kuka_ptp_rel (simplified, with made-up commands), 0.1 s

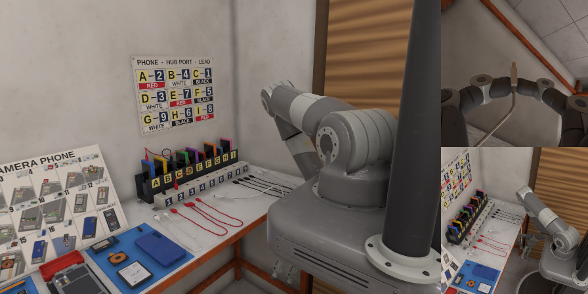R joints 34 78 -22 130 -19 -92 -105, 366 -223 627, 68 6 -73, -51 75 -42, 2, tips 0 -15 157, 30 126 155, 0 10 159, -30 126 156. Torso joints 739. Base. Camera -108 535 1267, 68 -68 -27, -72 -70 -4

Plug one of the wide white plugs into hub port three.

PTP_REL {A1 0.09, A2 -1.51, A3 -0.92, A4 1.73, A5 -0.88, A6 -0.56, A7 0.11}
GRIP(0.0)
